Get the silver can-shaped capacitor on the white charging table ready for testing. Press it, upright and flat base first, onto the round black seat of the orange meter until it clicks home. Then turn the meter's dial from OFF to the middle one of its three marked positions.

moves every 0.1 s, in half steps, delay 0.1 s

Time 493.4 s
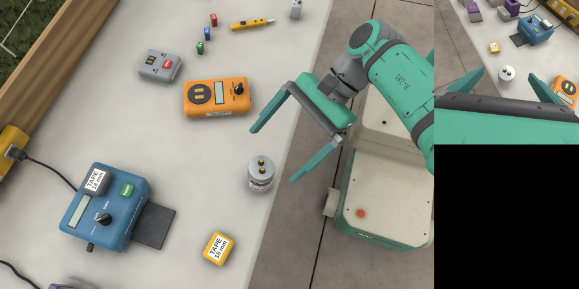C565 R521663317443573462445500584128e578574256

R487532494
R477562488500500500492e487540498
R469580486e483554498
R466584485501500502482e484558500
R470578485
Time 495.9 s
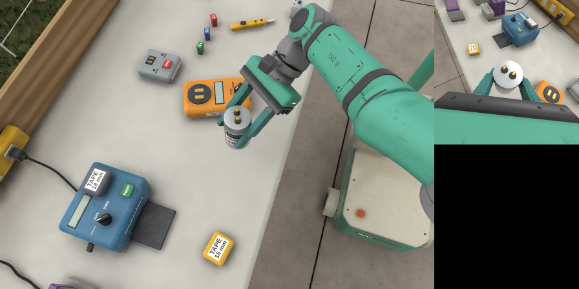C565 R496667334443573462445501584059e565581272

R442498594e460520591
R443500592e465520590
R443500592
R443504589
R446510585
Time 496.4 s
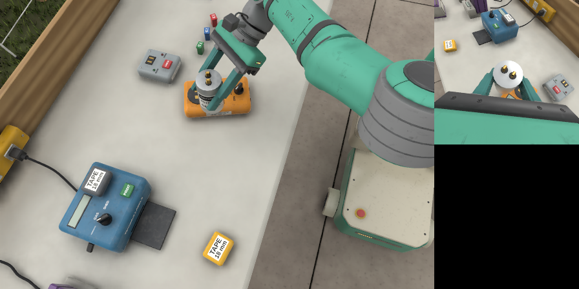C565 R481667359443573462445501584059e554586297

R455516570
R468520552
R481518527
R493516509
R499508498
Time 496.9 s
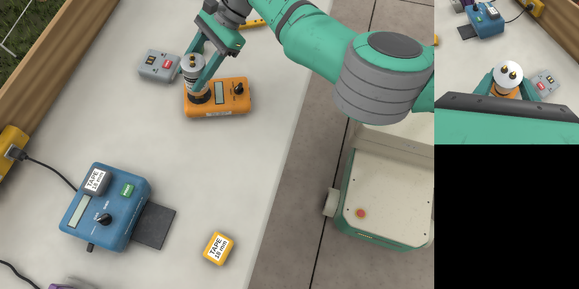C565 R472672373443573462445500584059e551594315

hold
hold
hold
R503512498
R502522496
R502524496
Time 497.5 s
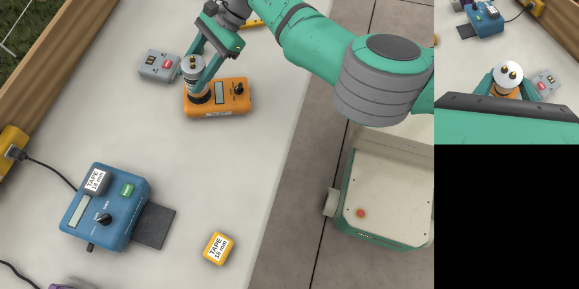C565 R472674373443573463445500584059e551595315

R502520499
R500520500
R500520500
R500526500
R500534500
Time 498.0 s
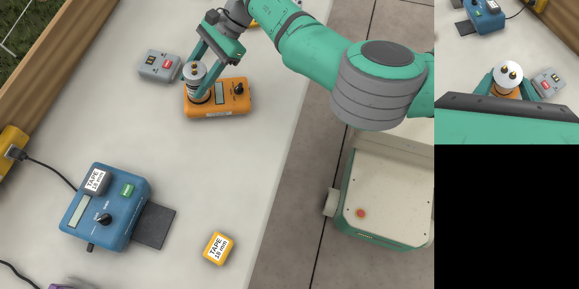C565 R472678373442572462445500584059e550598315

R500536500
hold
R500522500
R500508500
R500496500
R500488500
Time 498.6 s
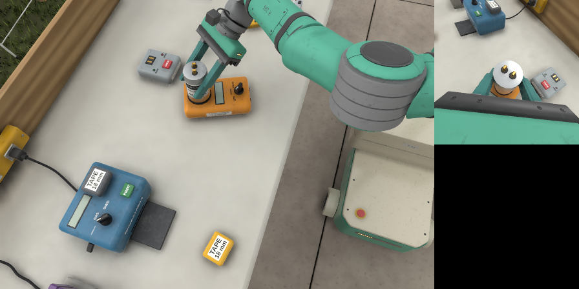C565 R472679373442572462445500584059e550598315

R500484500
R500484500
hold
hold
hold
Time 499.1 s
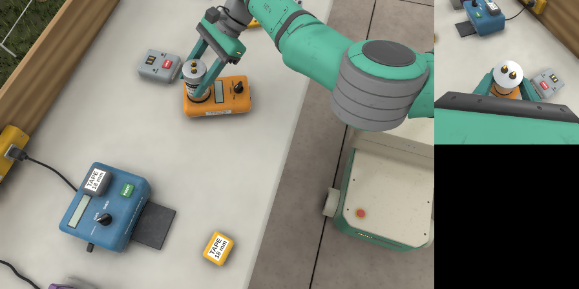C565 R472677373442572463446500584059e550597314

R501504502
R501512502500500500533
R502510499
R503502501501500497500
R502502499
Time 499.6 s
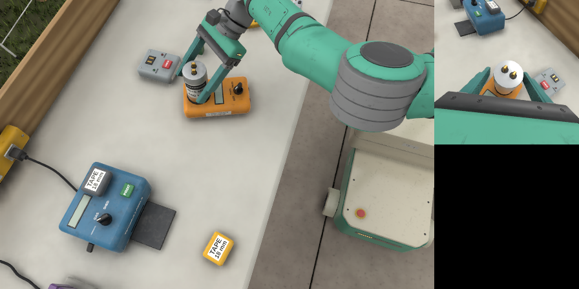C565 R472678373442572462445500584092e550598315

R506500503
R528492516e501486509
R553482534500498500500
R572480536498484501500
R584488529497472502500
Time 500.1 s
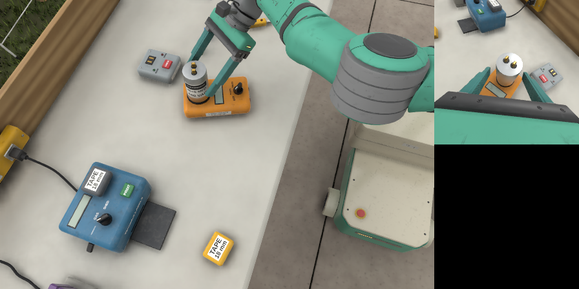C565 R480676377443573462444500583092e550596316

R591498516497466502500
R591506505497464502464e504486554
R583510500497468502500e507462556
R568510497497474502500e507470544
R538514494500484500500e503494521
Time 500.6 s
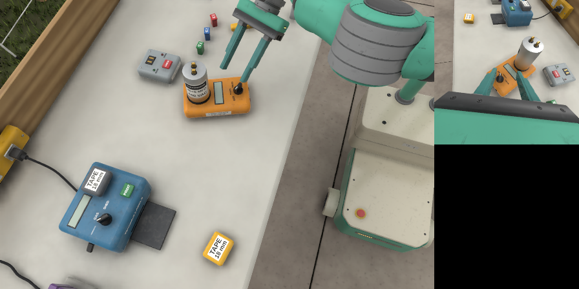C565 R502676380454570445423499564056e551592330

R513514495
R500510496499498498500
hold
R500500500
hold
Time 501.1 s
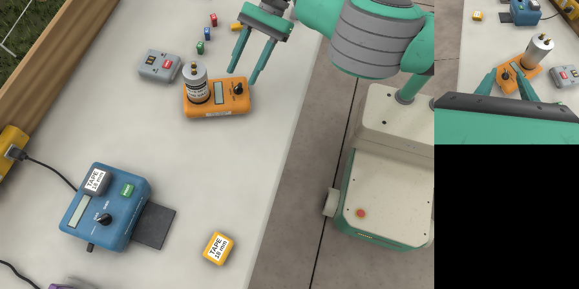C565 R505679379457570442420500560056e551592332

R499502498500500500483
R493522492
R487540487500498500484
R487538487
R493524492
R498512497
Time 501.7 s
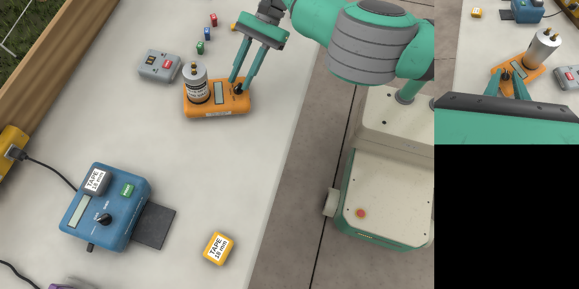C565 R503685377458570442419500559032e551596332

hold
hold
R500500500500500500468
hold
hold
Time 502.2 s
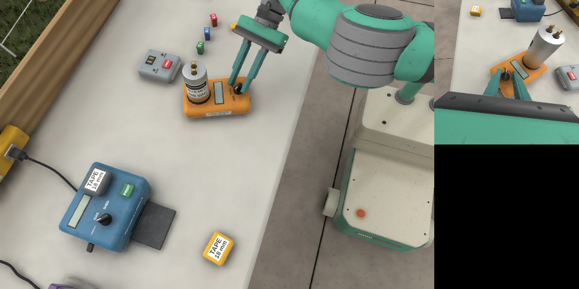C565 R503687377458570442419500559030e551597332

hold
R499502498500504500500
R500502500500518500500
R498502501500532500500
R500502500500538500500
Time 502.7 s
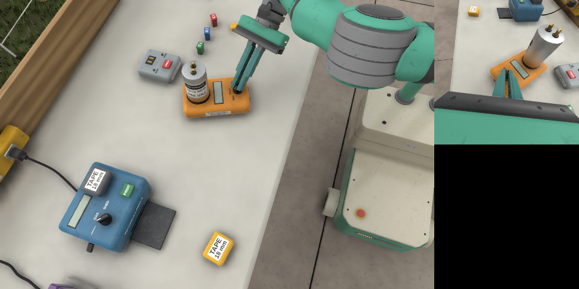C565 R503687377455570444423500563008e551596330

R500502500502538499500
R500502500502538499500
R500502500502540499500
R500502500502540499500
R500502500501540497500
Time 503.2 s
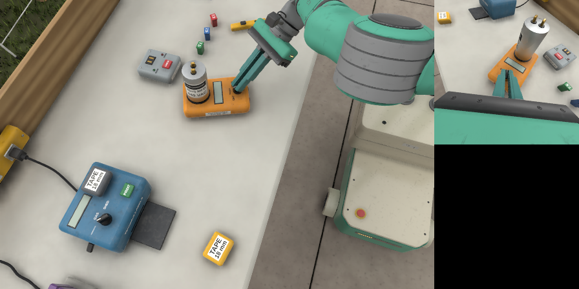C565 R503687377438569464450500587008e551590319

R500502500501540497500e508472451
R500502500501540497500
R500502500501538497500
R500502500501536497500
R500502500501522497500
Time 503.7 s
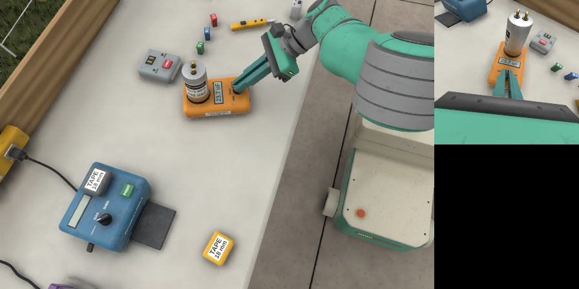C565 R503687378429569489485500599008e553583305

hold
hold
R500502500499500498522
hold
hold
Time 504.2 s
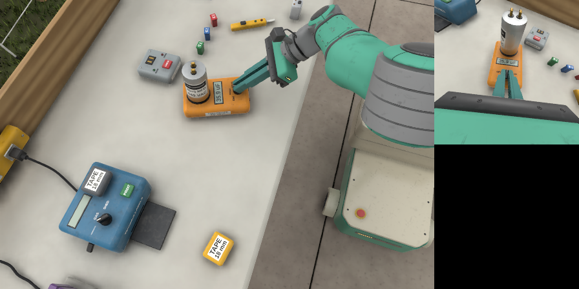C565 R503687378428570496494500600013e554582301

hold
R500494500500500500528
R510468501e508470498
R522440501500500500533e512462486
R532426502e513478467
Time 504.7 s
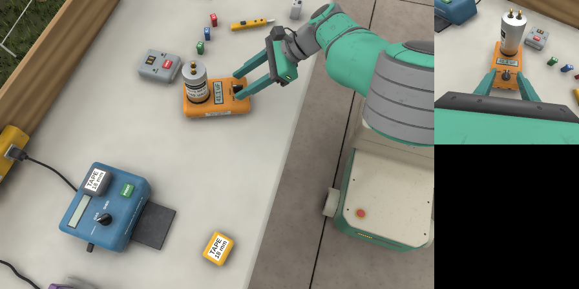C565 R503684378429570496495500600058e555580301

R536424502500500500533e511488463
R541426503e512484472
R543434502500500500507e509494476
R538446501e506496483
R529460502e506488494
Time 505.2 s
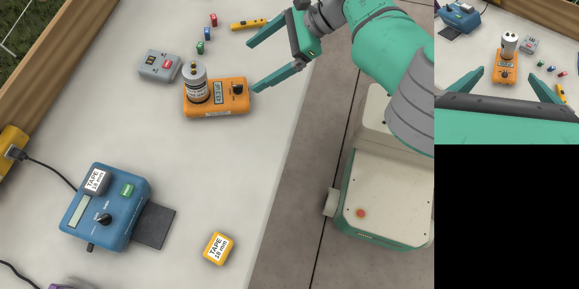C565 R514665379429570496495500600128e558575293

R514478501e503486501
hold
R500500500
hold
hold
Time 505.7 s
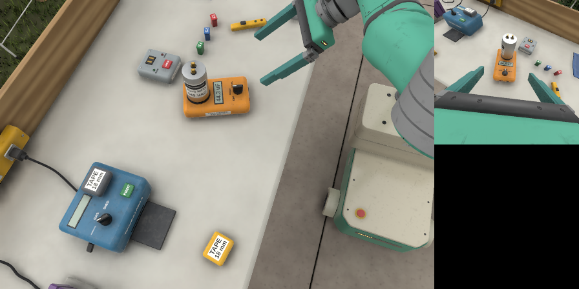C565 R517659379429570496495500600128e559573292

hold
hold
hold
hold
hold
